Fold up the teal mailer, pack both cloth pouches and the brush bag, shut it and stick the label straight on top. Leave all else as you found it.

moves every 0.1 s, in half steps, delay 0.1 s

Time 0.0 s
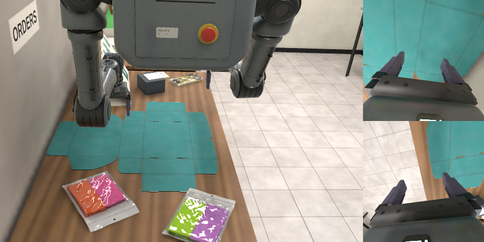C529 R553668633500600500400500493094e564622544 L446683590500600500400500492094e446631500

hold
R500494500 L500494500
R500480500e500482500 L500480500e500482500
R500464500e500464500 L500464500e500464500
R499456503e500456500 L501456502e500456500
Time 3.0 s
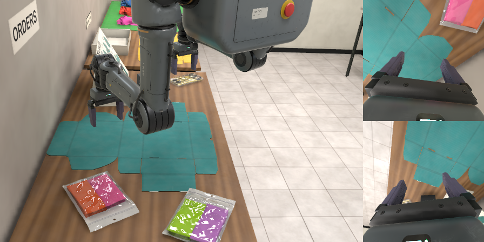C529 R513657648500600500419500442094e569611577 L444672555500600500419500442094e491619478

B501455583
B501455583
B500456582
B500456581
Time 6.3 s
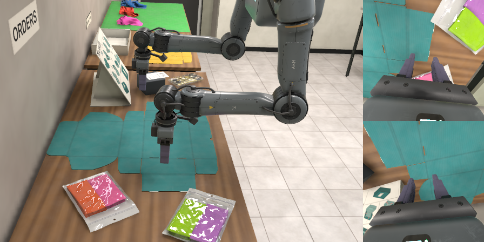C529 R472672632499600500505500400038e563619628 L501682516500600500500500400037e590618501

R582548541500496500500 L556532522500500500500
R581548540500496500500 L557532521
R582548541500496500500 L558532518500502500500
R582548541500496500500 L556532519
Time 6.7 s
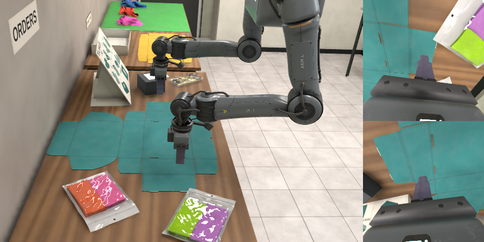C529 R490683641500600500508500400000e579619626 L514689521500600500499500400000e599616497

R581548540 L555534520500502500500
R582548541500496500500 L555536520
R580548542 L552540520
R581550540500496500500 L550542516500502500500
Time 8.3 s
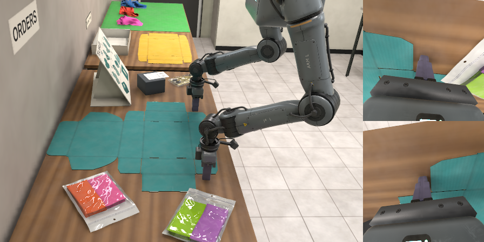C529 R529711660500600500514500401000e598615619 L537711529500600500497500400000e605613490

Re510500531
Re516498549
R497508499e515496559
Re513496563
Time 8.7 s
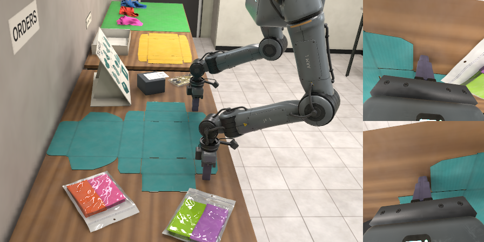C529 R529711660500600500514500401000e600615624 L537711529500600500497500400000e605613490

Re510494566
Re506490571
Re501488574
R497506499e497486572
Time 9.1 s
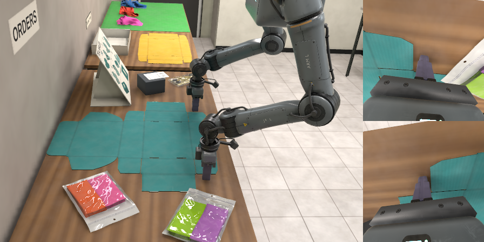C529 R529711660500600500514500401000e603613638 L537711529500600500497500400000e605613490

R499504491e500490547 L500504512
R498502482500498500500 L501502525
R500500477 L501500532
R500500481 L501500521501500502500
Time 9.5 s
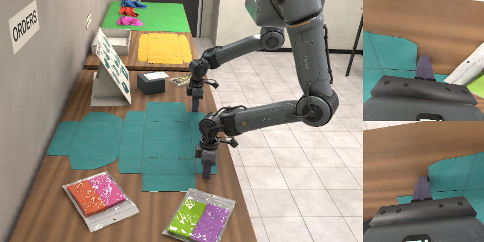C529 R529711658500600500515500401000e603611647 L537711533500600499497499400000e604613490

R501494490498500513500 L501494509501500513500
R502488492496498528500 L499486510500500526500
R505482490497498533500 L502480511499502533500
R503476486495500534500 L500474512500502535500
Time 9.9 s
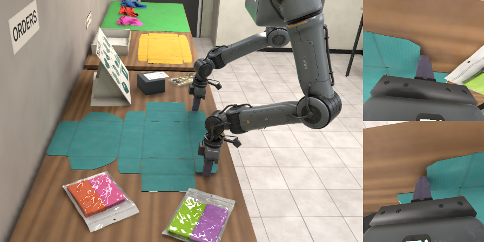C529 R529710658490600500514502401000e609609648 L537710533490600498498498400000e604612485

R500468481493504535500 L499464517503496536500
R501460476492508533500 L499456524505492532500
R502450468492510521500 L501450532505490520500
R503444458493510507500 L499444540505490509500
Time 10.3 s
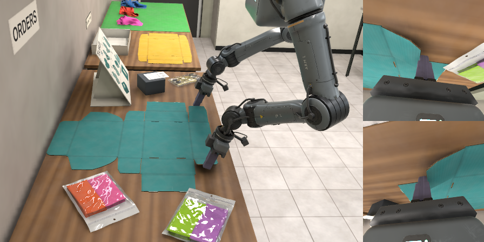C529 R530702655464593499508502400000e622602645 L537701536464593497503498400000e605610479

R503444447 L496444554506494501500
R502450435 L496450566
R504468422 L494468579
R503488414 L494488586
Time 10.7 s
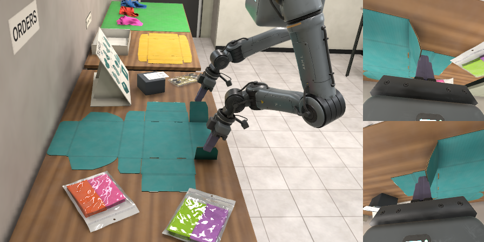C529 R530690643463593498505500400000e629597639 L536690548463593498508501400000e606612486

R504508415e504498476 L493508584
R504526422e497504483 L494524579
R505540436 L496538566
R504550446 L497550553
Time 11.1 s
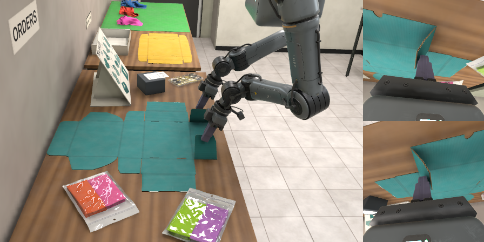C529 R531693625463593498505499400000e631597633 L535693566463593498508501400000e602615503

R503554458 L498554539
R502554468 L499552529
R500546481 L500544519e484504519
R501534490 L501534509
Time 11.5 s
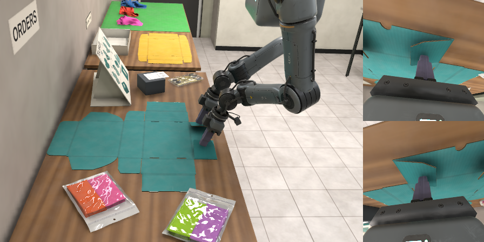C529 R532704618463593498505499400000e626601628 L534703574463593497508500400000e598616513

R501522497 L500522504
R502510499500502500540 L501510502500500500540
R501478502 L501476497
R500434507 L499434491
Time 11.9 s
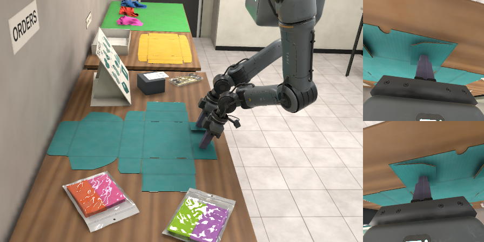C529 R532707616462593498504500400000e625602627 L534707575463593497508500400000e596616515

R490406518499498503500 L494408483500500504500
R482404528500498507500 L488404472501500509500
R475410539499500514500 L482410459498502513500
R474424549499498517500 L481426446497502514500e521492461
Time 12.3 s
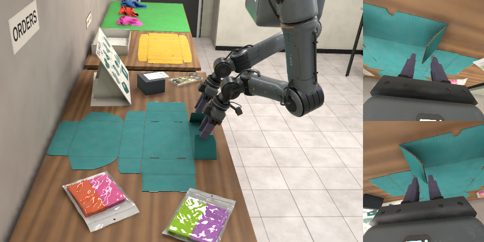C529 R529688621459591498505500400033e631597630 L532687570459591498507501400040e600616509

R482472558500498519500 L489474441497500518500e529490452
R493526558500498519500 L500526443496500521500
R505562532499500517500 L509560461497500518500
R509574506498500515460 L511572491498500515460
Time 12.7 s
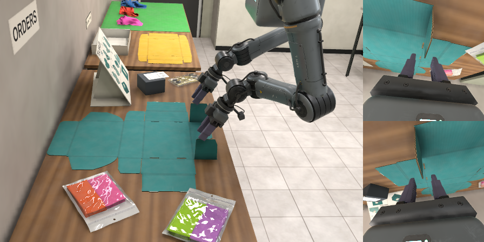C529 R526686633447585497506500400040e634593637 L531686558447585496506500400040e604614498

R508556498500500512500 L508556505500500512500
R506528499 L503528505
R502510499 L502508499
L500502500
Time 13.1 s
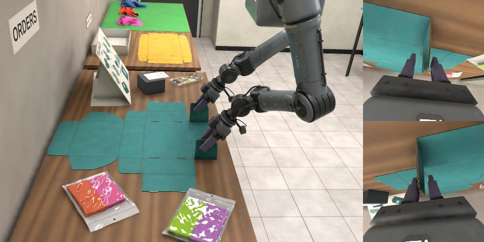C529 R528696632442581496506500400019e632596636 L532696558441581496506500400039e604614498

R500500500500500500500
hold
hold
R501500502
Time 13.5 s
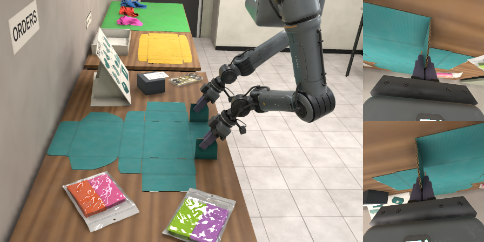C529 R528696632442581496506500400007e632596636 L532696559442581497506501400007e604614498

hold
hold
R491498501502500485500 L492496498499500484500
R481496500503500467500 L482494497499500468500
R476496499503500463500 L475494497500502462500
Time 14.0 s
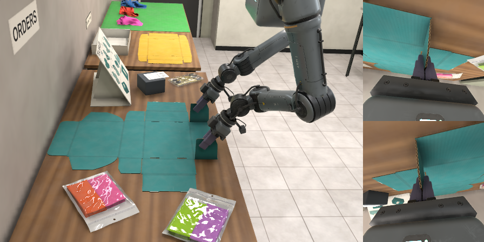C529 R528696632445584496506499400007e631597637 L532696559445584497506501400007e603614498

R477496500505500462500 L476496496502500461500
R479498501504498460500 L479498496502500461500e463510516
R478500502504498460500 L479498496502500461500
R477502500504500460500 L477500497501500460500
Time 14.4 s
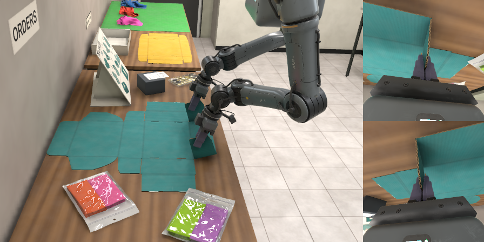C529 R523695632468595498506500400007e621605637 L528695558468595499506501400007e598616500

R478504499504500460500 L479502496501502460500
R478504499504498460500 L478504495500502462500
R481506500503498463510 L481506495501502464510
R488504500503498477500 L487504498500500477500
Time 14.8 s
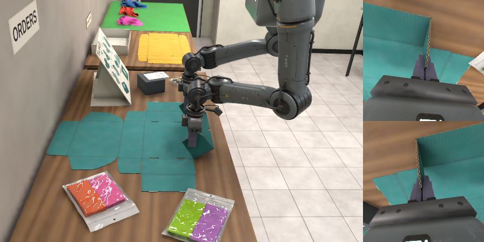C529 R518695632500600499506499400007e604614630 L522695558500600501506501400007e589618508

R497502502502498492500
hold
hold
hold
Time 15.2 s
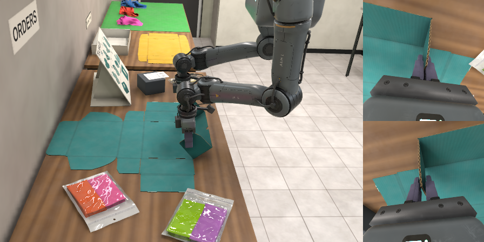C529 R516695632510599500506500400017e597616628 L520695558509600501507500400008e585618511

R492498498 L493498500
R458494505 L461494491500502500500
R420492511499498503483 L424492479499504503483
R401494526499496506500 L404494463500504504500
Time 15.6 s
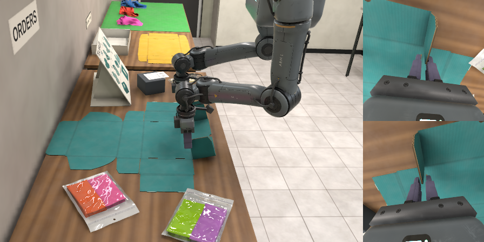C529 R515695632510599501506500400017e593617628 L519695557510599501506500400017e583619512

R409500539500496504500 L413502450500504504500
R417506544500496504500 L423506444500504504500
R414506548499496506500 L422506442500504507500
R410504548499496506500 L418504440499504506500
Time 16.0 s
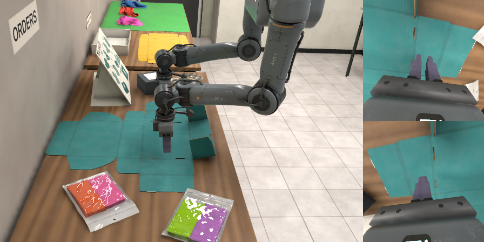C529 R493695640507600500509500400000e575619631 L498695547507600500503500400010e573619514

R413506546500496504500 L420506441500504504500
R416514547501496506500 L422516445500504504500
R421526544501496506500 L427528446499504506500
R431542537500496504500 L437542452499502506500
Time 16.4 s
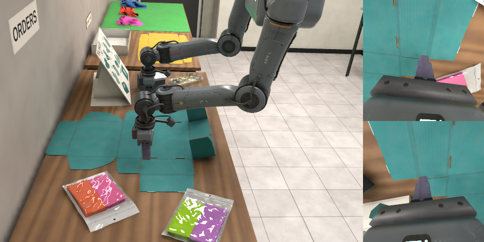C529 R473697650503600500512500401000e556617637 L480697534503600500499500400000e562617516

R445552529498498504500 L451552462500502504500
R468550517499498503500 L470550481
R487542506 L487540494
R500532500 L497530499
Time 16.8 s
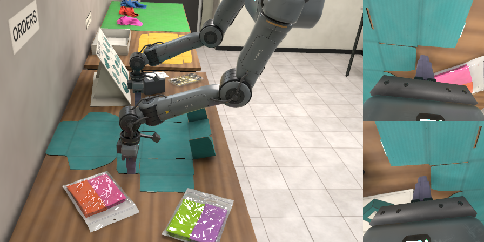C529 R461707657501600500515500401000e539610643 L469707526501600500498500400000e550614517

R502520499 L500520500
R500510500
L500506500
hold
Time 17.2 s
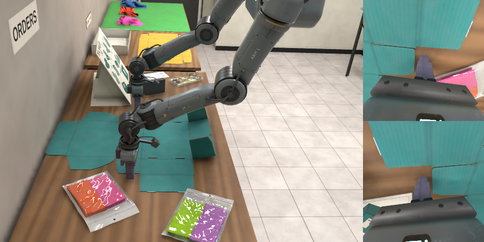C529 R461711657500600500515500401000e535608643 L469711526500600500498500400000e547613517

hold
hold
Le505506481
Le504508465
L500506500500502500500e499504463
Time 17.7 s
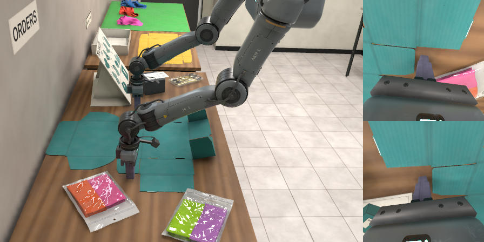C529 R461711657500600500515500401000e536609643 L469711526500600500498500400000e547614515

Le493498466
Le490498469
Le487496468
R500504496 L498504504e483494475
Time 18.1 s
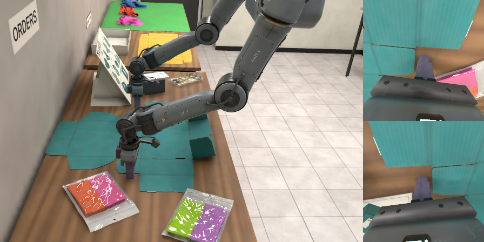C529 R461711657500600500515500401000e536609643 L469711526500600500497500400000e547614508

R499502484500502500500 L491502512e479492492
R499502472 L486500520500502500500e481492507
R501500476 L489500523e486492511
R501498483499500506500 L497498514500502507500
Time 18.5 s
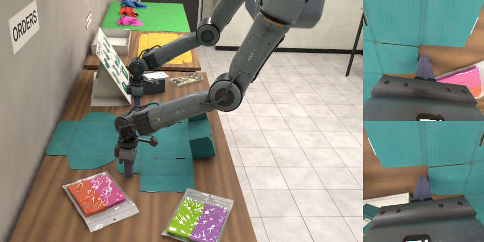C529 R461711654500600500514500401000e536609642 L467711529500600500497500400000e543613506

R502492487498500520500 L500492504498500520500
R504486488497500530500 L502484508500500531500
R505482490497498533500 L504478510500502535500
R502474487495500534500 L501472513500500535500
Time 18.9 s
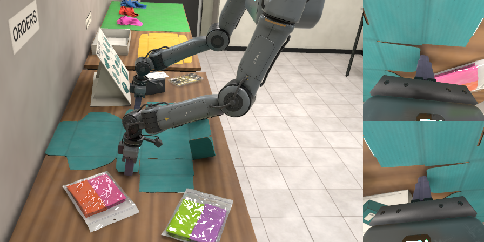C529 R461709653485599500513502401000e547614641 L467709529484599498497498400000e550616502

R500464481493506535500 L498462520502494534500
R503456475493510528500 L501454528503492528500
R505450466492510514500 L501446537505490516500
R503446456493510504500 L500444547508492505500
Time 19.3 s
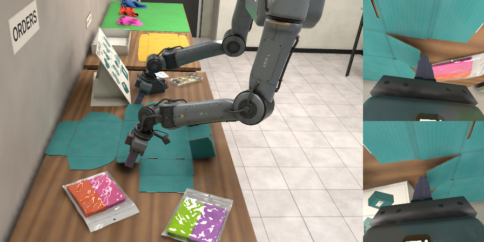C529 R461700650464593499507502400000e563618638 L467700532463593497503498400000e561618494

R502446442 L497446560506496501500
R504456430 L497456572
R505476420 L496476585
R506496414 L496496589
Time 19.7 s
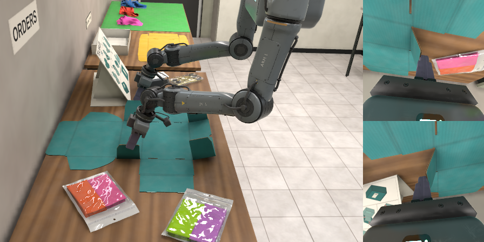C529 R462690637463593498503500400000e570619633 L466690545462593498507500400000e561618497

R505516417 L497514584
R504532427 L497530572
R503544440 L499544559
R504552453 L499552548
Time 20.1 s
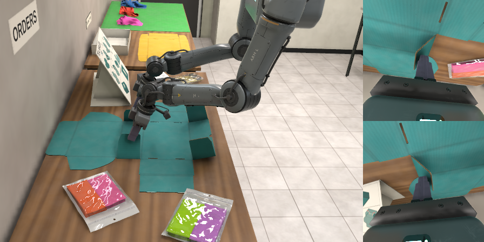C529 R462694619463593498503499400000e570619630 L465694562462593498507500400000e553616508

R503554463 L500556538
R502550473 L500550526
R502540485 L501540513
R502530492 L501530506
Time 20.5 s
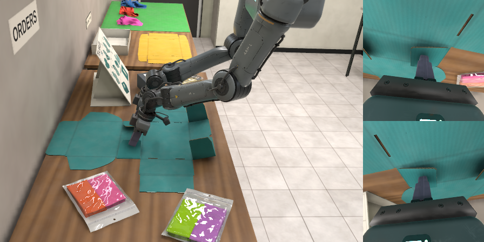C529 R463706612463593498503499400000e566619628 L465706570462593498507500400000e548613520

R501518497 L501518502e487494506
R500498500 L500498500e494502487
R501456502 L501456497
R504418507500494500500 L509416495500504500500
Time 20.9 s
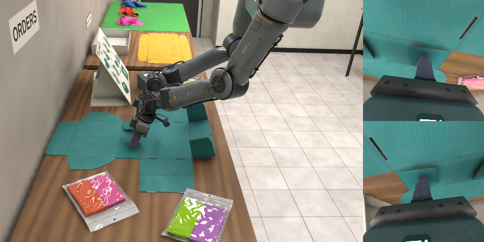C529 R463706612463593498503499400000e565619627 L465706570463593498506500400000e546612520

R512418509500484500500 L531414493494516499500
R519438507500474500500 L549432496491528496500
R524458504500466500500 L561454500491534496500
R524474504500464500500 L566474504489536497540
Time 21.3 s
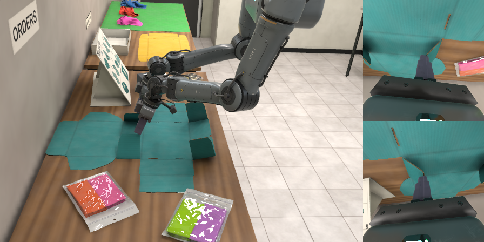C529 R465691613463593494515499401000e572619630 L470690569463593499495497400000e552616508

R525486499500462500500 L569488509488536496540
R521496492498462501500 L569498514488536496540
R520508483500464500500 L570502515490536495540
R520516479500464500540 L570502515490536495531
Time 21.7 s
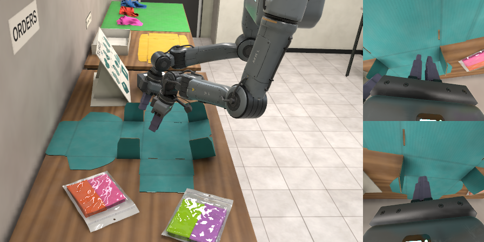C529 R471688612467593483545499411000e576619629 L487687572466594501465488407022e556617499

R519518477500464500540 L570502515488536496500
R519516477500464500540 L569502516488536496500
R519516477500462500540 L568504515491536496500
R519518477500462500540 L569502516491536496500
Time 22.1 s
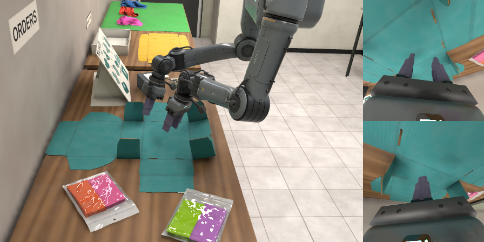C529 R475691608472593475565500424000e575619630 L501687575469595502443483420046e558617494

R519518477500464500540 L569502516490536495500
R520518479500464500540e485500502 L567502518488536496500
R520516479500464500540 L569504516488536496500
R519516477499464498540 L569504514490536495500
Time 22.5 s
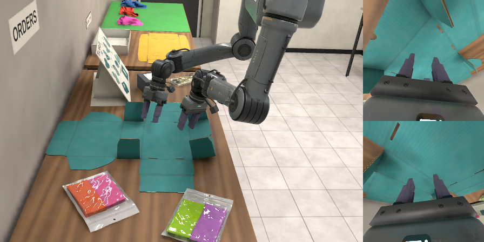C529 R479695603480593469584500446049e572619632 L516688578473596502423479440046e557617492

R519518477499464498531 L569504516490536495500
R519518477500464500500 L565510519491536496500
R520518479500462500500 L559522520491536496500
R520516479500462500500 L554538519488534496500
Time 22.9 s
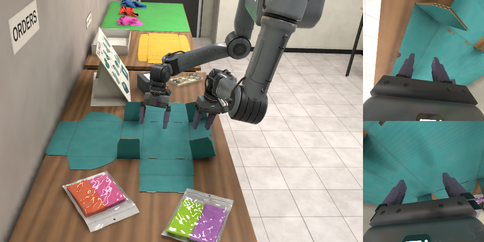C529 R484699597491593464597500475094e567619634 L533690582476597501408478469046e557617493

R519516477500464500500 L551550518488534496500
R517522478500468500500 L541558517491530496500
R512532485500476500500 L520564509495518496500
R506534491500486500500 L501556502499508498500
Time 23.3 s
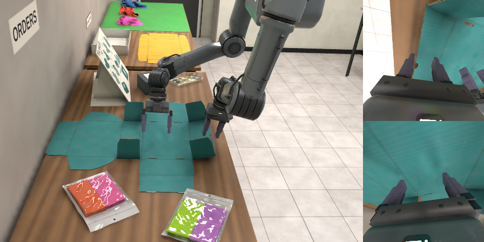C529 R487703592500593463600500498094e560618635 L542699586478598499403478492046e556617500

R502526496500494500500 L497530499
R501520497
R501518502
R501514502
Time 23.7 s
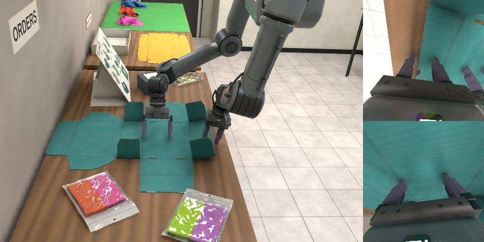C529 R488709591502593463600500505094e557617636 L542707586479598499402479495046e557617503

hold
hold
L489500497
L478498495
L475482494
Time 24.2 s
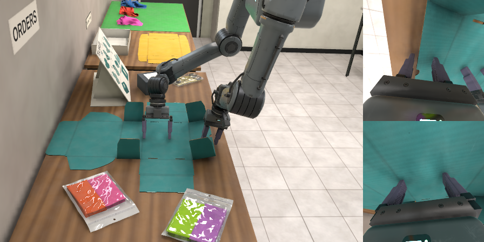C529 R488709591502593462600500505094e557617636 L541707585479598499402479495046e557617503

L479462496
L473454498499500498500
L466454498500500496500
L454460498500500493500
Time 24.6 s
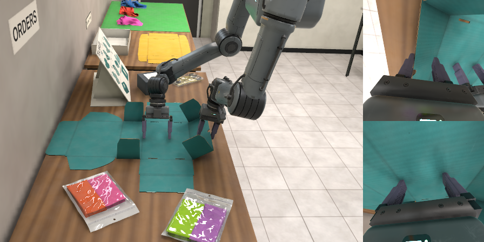C529 R488709591502593462600500505094e557617636 L536699585481598499402481496046e557617500

L447468497501500490460
L442478498502500487460
L446488496499500484460
L465494496499500484500
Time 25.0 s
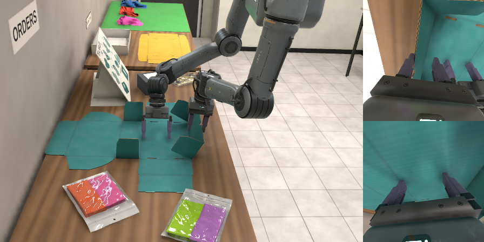C529 R488709591502593463600500505094e556617636 L526693585491600500401491496044e562618502

L487496498502500485463
L499500498501500490500
hold
hold
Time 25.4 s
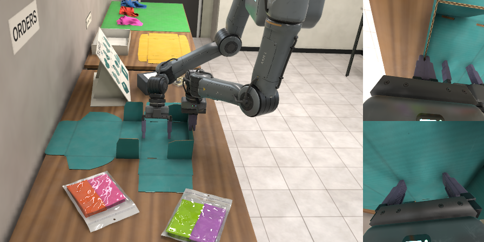C529 R488709591502593463600500505094e556617636 L523693585500600500400500495003e567619508

hold
hold
R484492512508508505500 L502510499
R460472527515516509500 L500516500
R440470544518520510500
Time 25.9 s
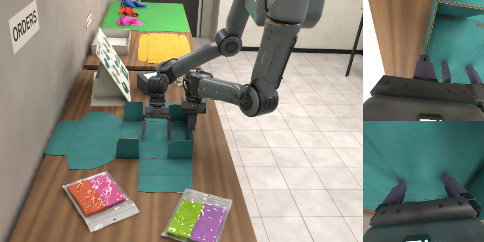C529 R487709592501593463600500504094e557617636 L523693585499600500400499495003e567619508

R431486556518520510500
R425494562516518511500
R425494562516518511500
R425494562518518510500
